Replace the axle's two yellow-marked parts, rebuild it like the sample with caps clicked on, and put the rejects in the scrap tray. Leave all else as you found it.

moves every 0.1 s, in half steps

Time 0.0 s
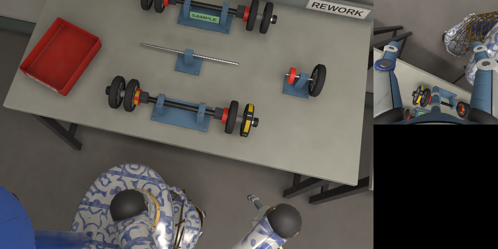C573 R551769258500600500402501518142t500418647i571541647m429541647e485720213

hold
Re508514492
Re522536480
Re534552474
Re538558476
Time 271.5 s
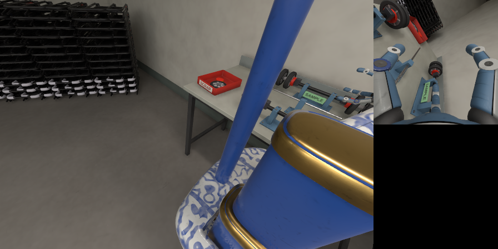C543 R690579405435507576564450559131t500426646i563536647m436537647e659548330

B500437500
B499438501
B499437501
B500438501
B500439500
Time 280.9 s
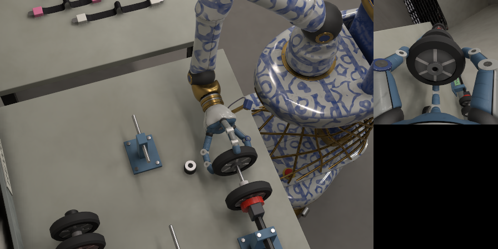C562 R537861419533506406419450469111t500436647i553532647m445532646e530780502

hold
hold
hold
R504500486
R510500473
R512498465
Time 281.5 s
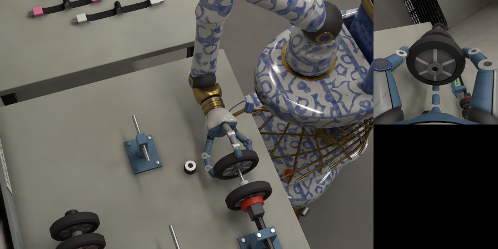C562 R538861417533506406419450469111t500436647i553532647m445532646e530780500

R512498465
R509500470
R505500480t500543495i448470484m553469485
R504498490t500514501i481489500m519489501
Rt500499500i500500501m499500500
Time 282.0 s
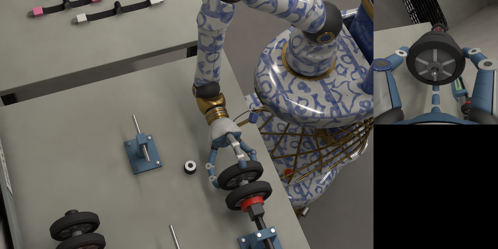C562 R540861410533506406419450469112t500435647i554532647m445532647e530781496

R500500500499500502500t500499500i501501500m499501500
Rt500499500i501501500m499501500
Rt500499500i502501500m499501500
Rt500495499i504502500m496503500
Rt500492499i508504500m493504500
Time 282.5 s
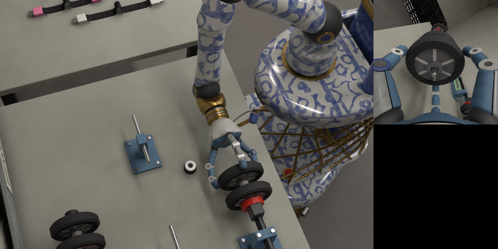C562 R540861410533506406419450469122t500430646i558534647m440535647e530781496

Rt500494500i506503500m495503500
Rt500499500i503501500m498501500
Rm502499500
Rt500503500
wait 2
R494498517
R490498536
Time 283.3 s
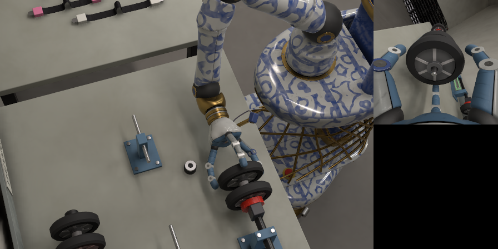C562 R540861411533506406419450469128t500428646i562536647m438536647e530781497

R485498547503500499500
R482500545506500501500t500502501i498499500m502498500e511484516
R480502532514500504500t500508500i494496499m507495500e521472504
R480500518521500508500t500511500i490494500m510494500
R481500507525500509500t500510500i490494500m511494500
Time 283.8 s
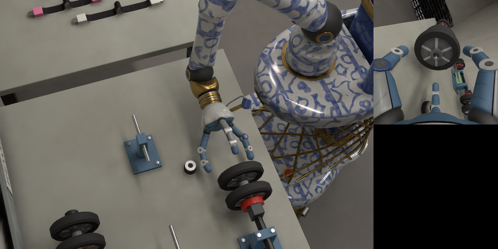C562 R535862421532516407421450464114t500435647i557533647m444532647e534775500

R482502503528500508500t500507500i489494500m511494500
R481502500530500509500t500505500i490494500m511494500
R482500498529500511500t500505500i490494500m511494500
R483500497529500511500t500506500i490494500m511494500
R483500497530500509500t500508500i490494500m510494500
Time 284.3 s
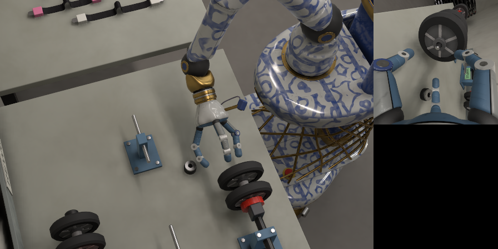C562 R530863421530540413425454453087t500444647i543525647m458524647e545765497

R480500497528500508500t500509500i490494500m510494500
R480500497527500510500t500509500i490494500m510494500
R482500498529500511500t500511500i489494500m510494500
R483500497529500511500t500512500i491495500m504498500
R480500497529500511500t500512500i495497500m504498500
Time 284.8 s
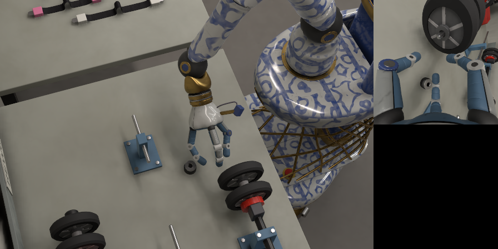C562 R524864421525566429429462440053t500460647i527516647m473516647e554760493

R482500496530500509500t500512500i497498500m503498500
R482498498530502509500t500505499i492496498m509495498
R482500498527502510500t500518493i475486487m526485487
R482500498527500510500t500502500i501500500m500500501
R482500496530500509500t500511497i491495496m509495496
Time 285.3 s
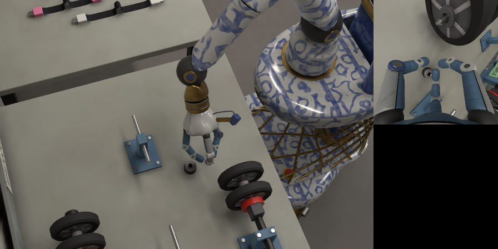C562 R519864421518584449432473432015t500478643i510506641m490506641e560758487

R483498497530500509500t500494504i514508506m486508506
R482500498529500511500
R482500498529500511500
R482502498529500511500
R482502498529500511500t500499500
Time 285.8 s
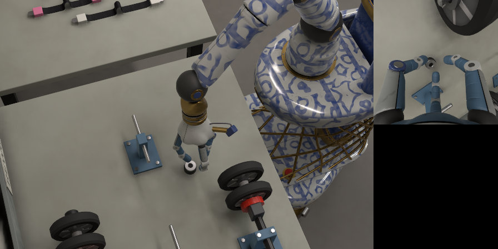C562 R514865421509596473434486426039t500473647i524514646m476514646e563760479

R482502498529502511500
R482506498529502511500
R482508498527500510500
R488516500520500505500
R493520500512500503500
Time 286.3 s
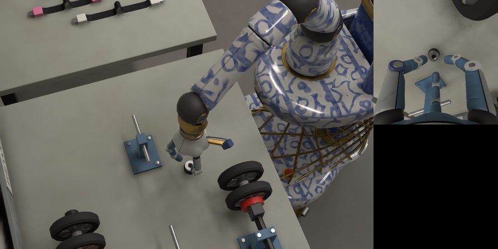C562 R509867421501600497434499425040t500472647i524514646m476514647e563765469

R497514501505500503500
hold
R500498500502500501500
R500498500
hold
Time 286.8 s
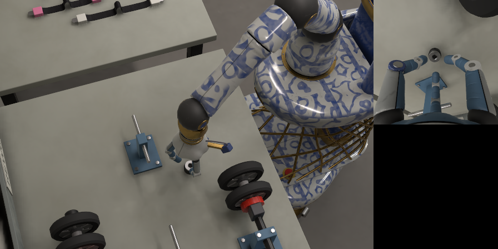C562 R509869421500600500434500425040t500472647i524514646m476514647e563766467

R502502501
R506512501
R512524500498500499500
R509528501
R503528502
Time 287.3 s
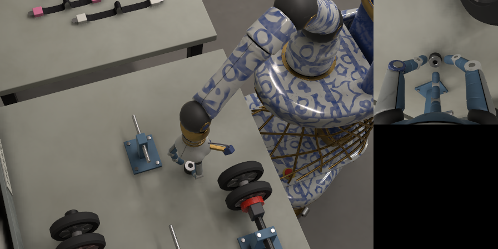C562 R510873421500600500434500425040t500472647i524514646m476514647e563766466

R500518500
hold
hold
Rt500503500i498499500m502499500
Rt500505500i496498500m504498500
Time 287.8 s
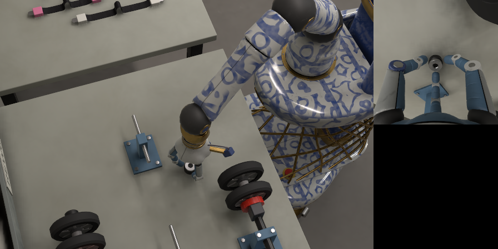C562 R510876421500600499434500425038t500473647i524514647m476514647e562767465

Rt500505500
Rt500505500i496498500m504497500
Rt500505500i496497500m504497500
Rt500505500i496497500m504497500
Rt500505500i496497500m505497500
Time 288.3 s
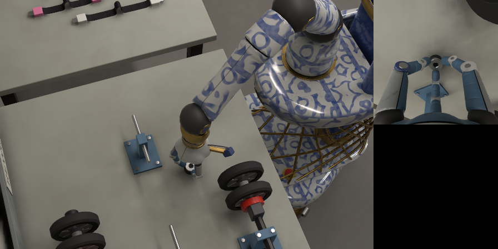C562 R510876421500600499434500425026t500480647i518510647m481511647e562767466

Rt500500499i496498500m500500499
Rt500503498i497498498m504498498
Rt500504498i496498498m505497497
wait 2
R500484500
R502468501497500498500
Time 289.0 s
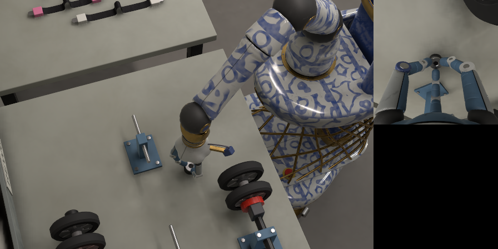C562 R510874421500600499434500425020t500483646i516509646m484509645e562767466

R506466501489500495500
R511474502480500495500t500501500i499499499m502499500
R515484502472500492500t500500501i500500501m498501502
R520490503465500488500t500502501i498499501m501500502
R521494504463500487500t500503501m502499502
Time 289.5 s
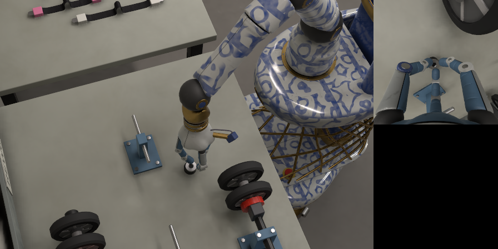C562 R514868421507598479434489426017t500484646i514508646m485509646e562761476

R521496504463500487500t500504500i497498500
R521496504463500487500t500505500i496498500m505497500
R512498503475500491500t500505500m505497499
Rt500505500i497498500m505497499
Rt500505500i496498500m505497500
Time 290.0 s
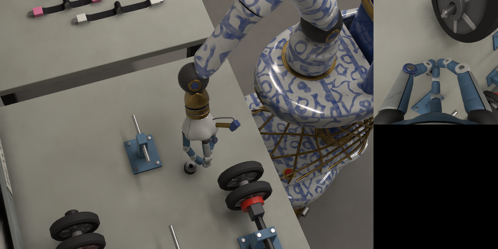C562 R518867421515589456432477430003t500492647i509505646m492505646e559759486

Rt500505500i496498500
Rt500502500i498499500
R496500500503500502500t500492499i505502500m494503499
R488500500510500504500t500486499i510505500m490505499
R486498501514500504500t500482499i514508500m485508499
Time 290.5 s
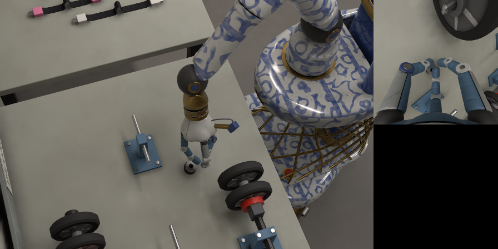C562 R517867421514590459433478429009t500487647i511506647m490506647e560759485

R484496499517500506500t500483500i515509500m484509500
R487496499519500507500
R487496499519500507500t500494500
R488494500519500507500
R489492498519500507500
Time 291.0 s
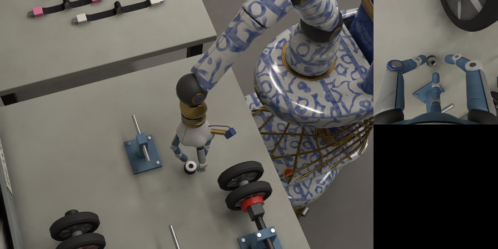C562 R513866421507597477434487426044t500470646i526515647m474515647e562760479

R489492498518502504500
R487494499518502504500
R489500498519500507500
R494508499519498507500
R498512499517500506500
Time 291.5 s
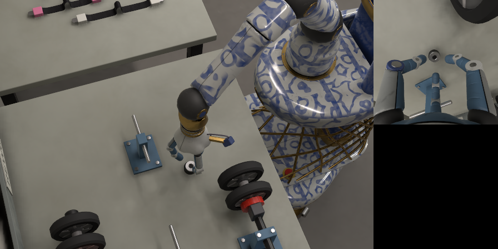C562 R510867421502600494434497425045t500470646i526515647m474515647e563763472

R498514499516500505500
R499512497510500504500
R500506500
hold
hold
R500502500
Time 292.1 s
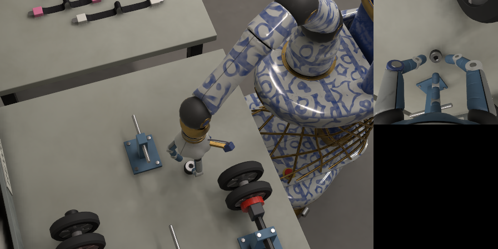C562 R510869421500600500434500425045t500470646i526515647m474515647e563765468

R503516499
R504532498
R501538498
R500532500
R500518500
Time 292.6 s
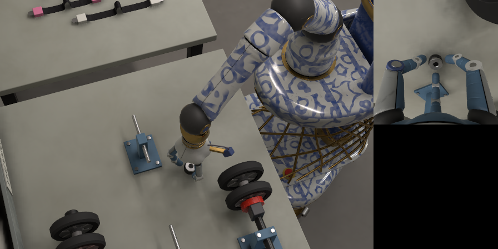C562 R510876421500600500434500425045t500470646i526515647m474515647e561767466

hold
hold
Rt500502500i497499500m502499500
Rt500505500i496497500m504497500
Ri496497500
Rt500505500i496497500m504498500
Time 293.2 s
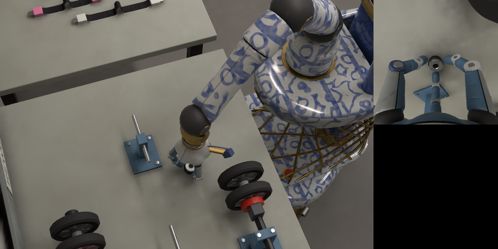C562 R510877421500600500434500425037t500474646i523513647m476513647e561767466

Rt500505500i495498500m505498500
Rt500505500i495498500m505498500
Rt500505500i495498500m504497500
Rt500505500i495497500m504497500
Rt500501500i498498499m502499499
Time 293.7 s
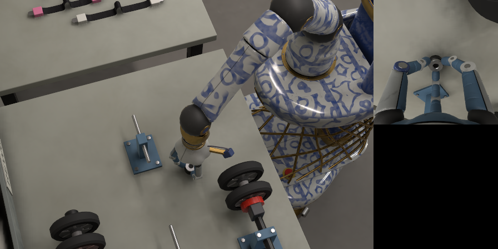C562 R510877421500600500434500425027t500480647i518511647m481511647e561767466

Rt500503498i496497497m505497497
Ri496497497
Rm504498498
hold
hold
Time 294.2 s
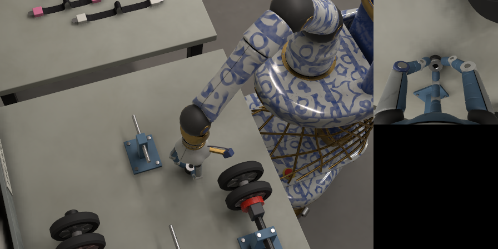C562 R510877421500600500434500425026t500479646i518510646m482511646e561767466

R500482500
R502466501498500499500
R506466501489500495500
R511476502478500494500
R514484504472500492500
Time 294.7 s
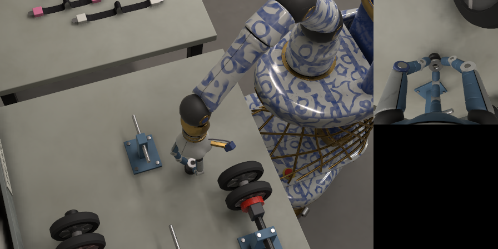C562 R511871421502600494434497425026t500479646i518510646m482511646e562764471

R518488504467500489500
R521492504463500487500
R521494504463500487500
R521496504463500487500
R520496505463498487500
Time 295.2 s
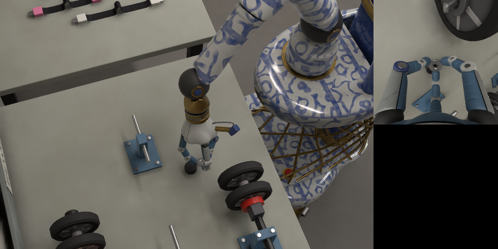C562 R517868421512592464433481429026t500479646i518510646m482511646e559759485

R520496505463498487500
R523496505463500487500
R523496505462500489500
R520496505462500489500
R520496505463500487500e466516528
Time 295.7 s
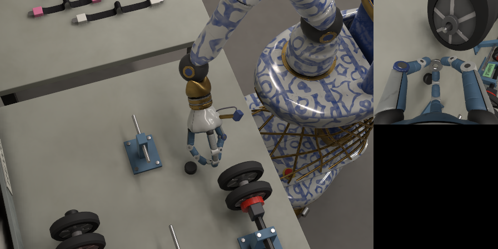C562 R524866421522571433430464439026t500479646i518510646m482511646e553760496

R520496505463500487500e464520525
R520496505462500489500
R520496505462498489500
R521496504463498487500
R521494504463500487500
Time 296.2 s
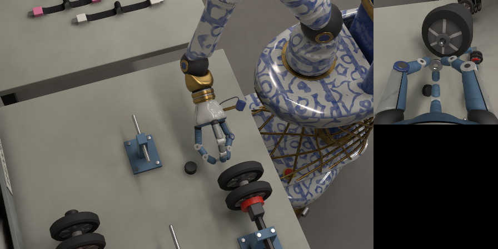C562 R529864422529541414425454453026t500479646i518510646m482511646e541767503

R521494504462500489500
R521496504464500490500
R522496499467500489500
R522496495470498488500
R517496487475498491500
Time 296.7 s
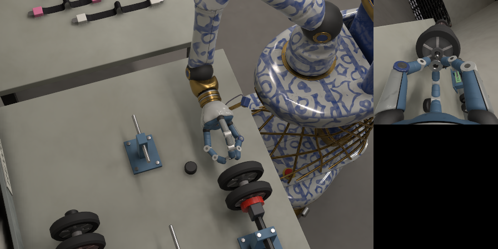C562 R535862422532509406419450468026t500479646i518510646m482511646e529781509

R512498484484500495500i496499499m503497499
R509498489492500498500
hold
R500500500
hold
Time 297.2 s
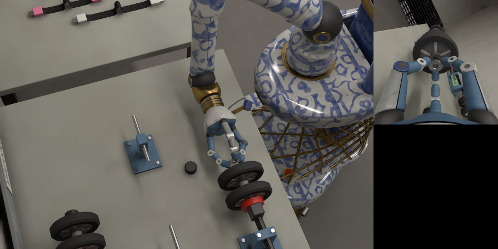C562 R537862420532500405418450472026t500480646i517511646m481510647e525785509

hold
hold
R503500495t500506498i493495497m509496497
R505500491t500510496i489492494m513494494
R504500490t500511495i488492493m514493493
R504500490
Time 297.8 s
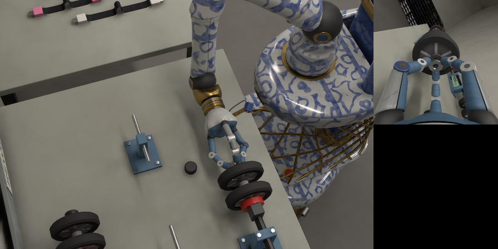C562 R538862418532501405418450472024t500480646i517510646m482510646e525786508

R504500490
R504498490t500510496
R502498492
R502500492
R501500494
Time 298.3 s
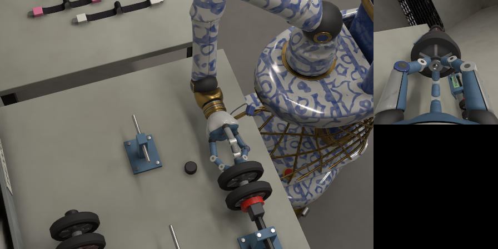C562 R539862416532501405418450472024t500481646i517510646m482510646e525786507

hold
hold
hold
R502500497
R501500494
R502500492
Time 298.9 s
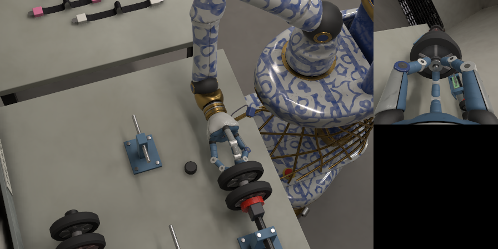C562 R539862415532501405418450472024t500480646i517510646m482510646e525786506

R504500493t500508497i491495496m510494496
Rt500503499i497498499m503498499
Rt500499500i501500500m499500500
Rt500498500i501500500m499500500
Rt500498500i501501500m499501500
Rt500497500i502501500m498501500
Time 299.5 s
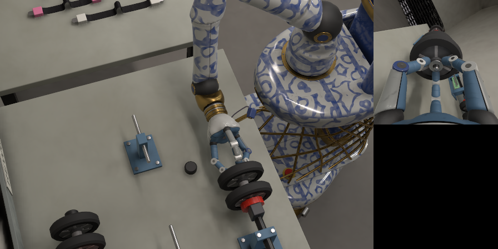C562 R539862414532501405418450472029t500478646i519511646m480512647e525786506

Rt500497500i503501500m497501500
hold
Rt500498500
Ri501501500
Rt500498500i501501500
hold
Rm499501500
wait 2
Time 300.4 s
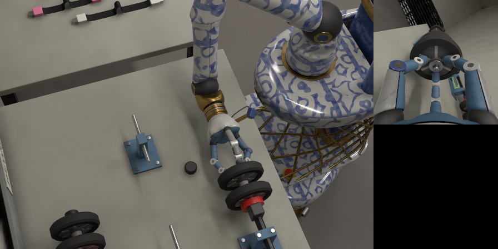C562 R539862414532501405418450472037t500474646i522513646m477513647e525786506

R494500517
R488500535t500497500i503502500m498501500
R486500538504500500500t500496500i504502500m497502500
R484500530512500503500
R481500519522500506500
